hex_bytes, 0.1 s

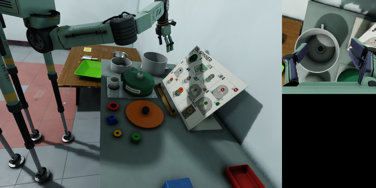R 214 303 959, 36 92 18, 43 0 -90, 100. Base. Camera 505, 10 59 80, 98 -17 0

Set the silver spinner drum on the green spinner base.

8008008008008008002B58088597FF
